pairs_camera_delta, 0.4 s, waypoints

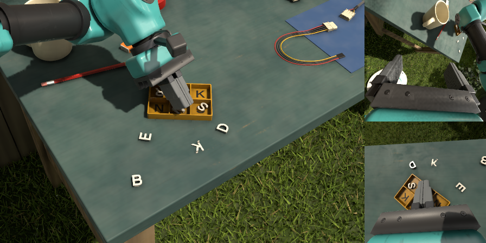R -2 -36 764, 47 85 24, -72 52 -46, 0. L -464 -206 686, 62 39 68, 67 19 -72, 94. Camera 606, 3 -63 -78

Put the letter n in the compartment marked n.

R: position x=+0 y=+3 z=+5 | L: position x=+0 y=+0 z=+0
